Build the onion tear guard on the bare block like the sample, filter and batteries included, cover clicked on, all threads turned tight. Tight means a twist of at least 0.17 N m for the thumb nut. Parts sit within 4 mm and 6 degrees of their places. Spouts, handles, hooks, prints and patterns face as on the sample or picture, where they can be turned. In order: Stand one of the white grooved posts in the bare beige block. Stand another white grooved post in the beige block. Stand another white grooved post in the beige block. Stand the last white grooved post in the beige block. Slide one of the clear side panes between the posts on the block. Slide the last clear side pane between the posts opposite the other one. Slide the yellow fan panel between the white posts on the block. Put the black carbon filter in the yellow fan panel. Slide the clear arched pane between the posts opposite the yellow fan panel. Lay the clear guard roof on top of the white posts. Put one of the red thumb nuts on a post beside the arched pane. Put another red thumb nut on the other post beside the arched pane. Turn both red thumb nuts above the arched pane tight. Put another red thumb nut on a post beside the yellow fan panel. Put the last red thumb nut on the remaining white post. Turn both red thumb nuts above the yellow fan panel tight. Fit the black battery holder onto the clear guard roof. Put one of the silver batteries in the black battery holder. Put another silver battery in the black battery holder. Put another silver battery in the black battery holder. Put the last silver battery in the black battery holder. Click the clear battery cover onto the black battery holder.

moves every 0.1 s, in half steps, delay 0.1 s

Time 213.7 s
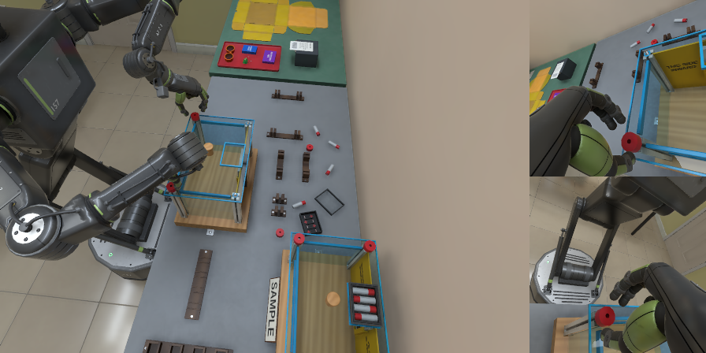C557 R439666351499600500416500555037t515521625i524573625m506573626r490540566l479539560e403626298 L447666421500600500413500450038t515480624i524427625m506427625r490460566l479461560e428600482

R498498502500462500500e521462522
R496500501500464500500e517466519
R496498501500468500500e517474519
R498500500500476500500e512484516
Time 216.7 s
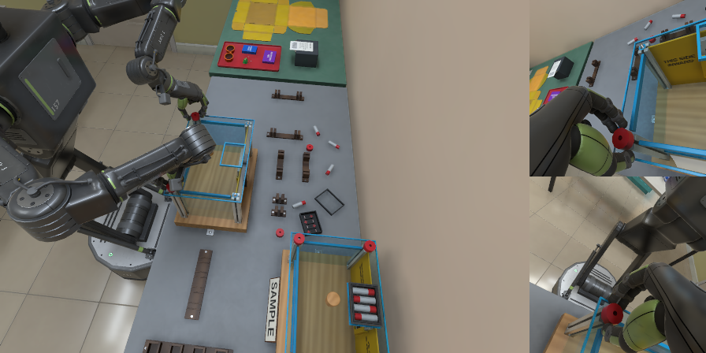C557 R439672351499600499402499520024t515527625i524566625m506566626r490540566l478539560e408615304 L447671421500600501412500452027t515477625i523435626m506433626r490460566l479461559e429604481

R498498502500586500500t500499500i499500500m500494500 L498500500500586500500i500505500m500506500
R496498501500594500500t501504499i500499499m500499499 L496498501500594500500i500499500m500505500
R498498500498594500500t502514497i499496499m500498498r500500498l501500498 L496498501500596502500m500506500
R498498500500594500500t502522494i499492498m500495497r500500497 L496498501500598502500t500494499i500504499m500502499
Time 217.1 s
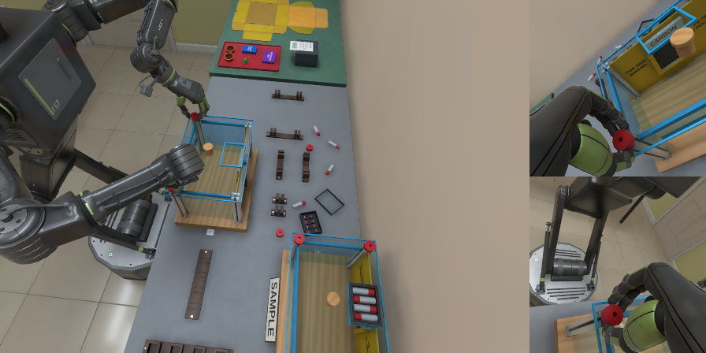C557 R439672351499600499425500567023t514526625i523565625m506562626r490540566l478539560e401617295 L447671421500600501400500503023t515477625i524438626m506439626r490460566l479461559e423604496

R498498500500594500500t502521493i499490497m500492496l501500497 L496498501498598500500t501486497i499509498m500505497r500499498l500500498
R498498500500594500500t502520494i499489497m499491497r500500497 L496498499498590500500t502479494i498512497m500507496r500500497
R500498502500594500500m499491496r500500497l500500497 L498498500498582500500t502479494i498512496m500508496r500500497l501500497
R500498500500596500500i498489497r500500497 L500498500498578500500t502479494i498513496m499508496r500500497
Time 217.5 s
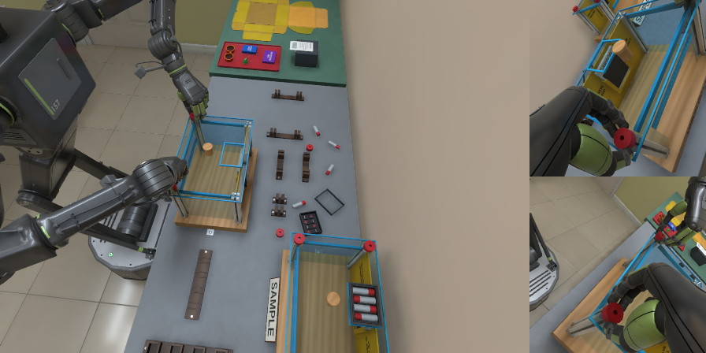C557 R439672351498600499494501600019t515530624i524564625m506563625r490540562l479539557e387618284 L447671421500600502430499572019t515474624i524438626m506441625r490460564l478461558e414606510

R500498500500594500500r500500497l500500498 L500498502500572500500r500500497l501499498
R498498502500590500500m500492497r500500497l500501498 L500498502500572498500r500500497l501499498
R498498502500584500500 L498498502500578500500i497514495m500508497r500500497l500500498
R498498502500578500500r500501498l500501498 L498498502500586500500l500500498
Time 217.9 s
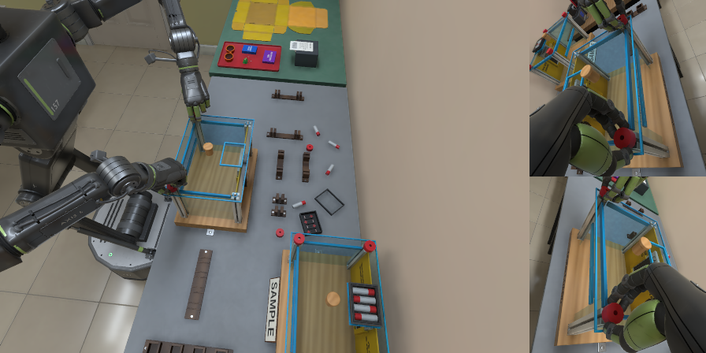C557 R439673351498600499558502581019t514529624i524564625m506563625r490540559l479540554e375616278 L447671421501600501478499597018t515473624i524438626m505442625r490460560l479460555e413607512

R500498502500576500500 L496498501500592500500r500499497l500500498
R500500500500578500500 L496498501498596500500
R500500500500584500500t503520494r499501499l500501499 L496500501498598500500l500499498
R498498500500590500500 L498500502500598500500
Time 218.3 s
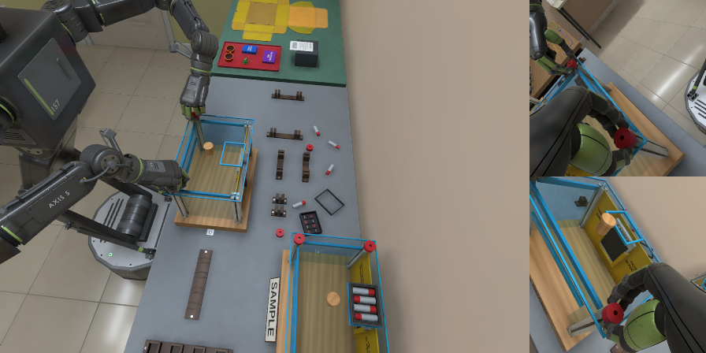C557 R439673351498600499593502537019t514529624i524564625m506563625r491541557l478541552e375615277 L447671421500600500544500590018t514473624i524438626m506442625r490459557l479460552e419615505

R500498502500594500500 L498498502500598500500t502484495i498512496m500505497r499499499
R500500500500596500500r500501499l500500499 L498498502500596500500t502484496l500499499
R500500500500594500500 L498500502500594498500t503482495i498513496m500506497r500498499
R498498502498592502500 L498498502500592498500t503480494i498514495m500507497
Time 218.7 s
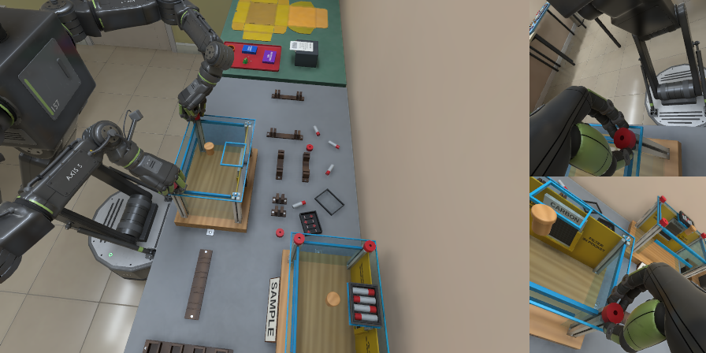C557 R440672350499600500595501470019t514529624i524564625m506563625r490542556l478542551e387617284 L446671420500600498592501539019t515474624i524438626m506442625r490458556l478458551e427619489

R496498501498564502500 L497498504500564500500
R498498502498528500500 L498498502502528500500
Lt502481495i498513496m500506498
L498498502500500498500t502486497i498511497m500504499
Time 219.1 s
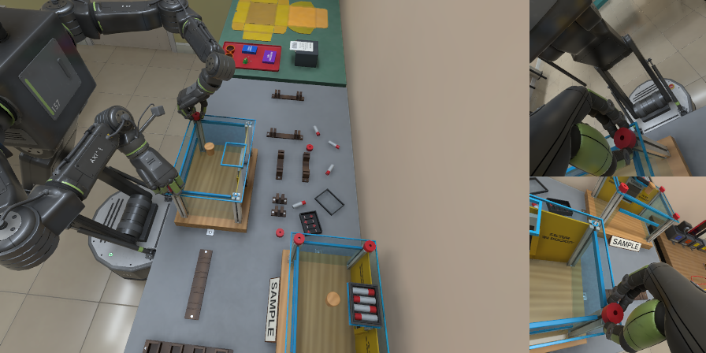C557 R440672350500600500578500437019t514529624i524564625m506563625r490542556l478542551e398618293 L446671420499600499600501503018t515473624i524439626m506442625r490457556l478458550e431620479

R498498502500500502500t503517495i498490497m500493497r500501500e502490502 Lt502488497i498509497e500488502
R497500504500498502500t501507498i499496499m500497499 L499498504500498498500t501495499i499504499m500502499
R495500505497496504500t500499500i500501500m500501500r500499500 L499498504502496498500t500501500i500499500m500500499
R495500505497492504500t500497500i500503500m500503500r500499500 L499500504502492500500t500502500i500497500m500497500
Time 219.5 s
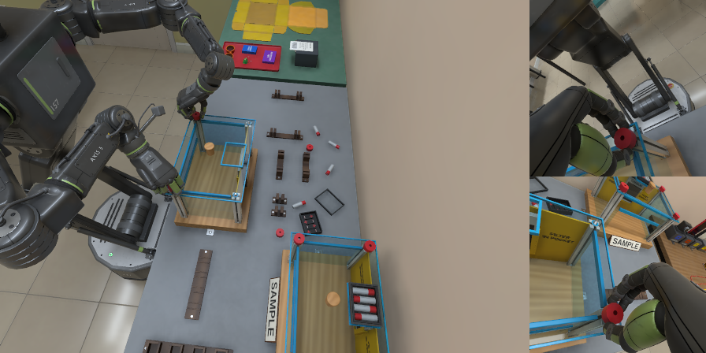C557 R440672350500600499578500437020t515529624i524564625m506563625r490543556l478542551e399617293 L446671421500600499600500503020t515474624i524438626m507441625r490457556l478458550e431618479

R495500503498488502500t500496500i500505500m500505500 L499498504500488500500t500504500i500495500m500496500
R498498502500460500500t500496500i500505500m500506500r500499504l500499503 L498498502500458500500t500505500i500491499m500489500r500502504l500502503
R498498502500424500500m500504500 L498498502500422500500t500502500i499494499m500489500l500501503e483502558
R496498499500404500500i500503500r500497504l501498506 L497498504500402500500t500498500m500494500r500502507l501502506
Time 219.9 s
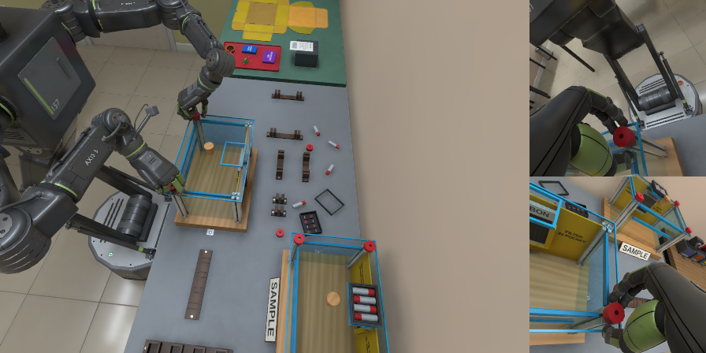C557 R439672351498600498590501456030t514524624i524570625m506569625r490541558l478541552e396617291 L447671421500600500597500526032t514479624i524431626m507433625r490458558l478459552e430618482

R494498499500400500500r500499505l501499503 L495496503500400498500i499500500l501501503
R496498501502402500500l500500503e422494457 L496496501498400500500i500501500m500501500r500500504l500500502e461496581
R500498500502404500500t501500500r500501503l500500502 L498498502498400500500r500500502l500500502
R502498500502410498500i500499500r500500502e460486481 L500498502498404500500r500500502e475494543
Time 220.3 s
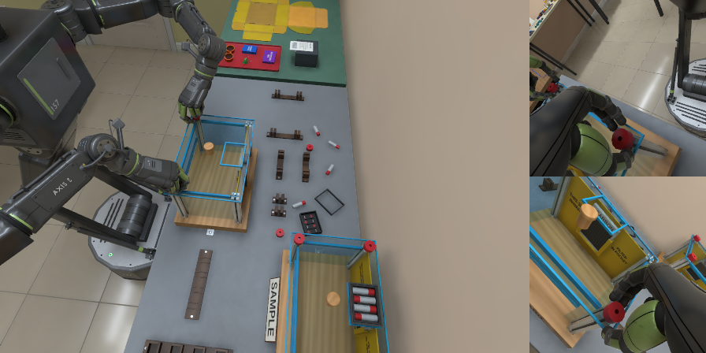C557 R438673351498600497596503527032t514523624i524572625m506570625r490540564l478540557e379616279 L446671421500600501554499584032t515477624i523430625m507430625r490459564l478460556e423618499

R500498500502420498500r500500502l501500502 L498498502498406500500
R500498500502424498500i500499500 L498498502498410500500r500500501l500500502
R500498500500426500500i500499500 L496498501498418500500e473456528
R500496500500424500500e523502510 L496496499500424500500
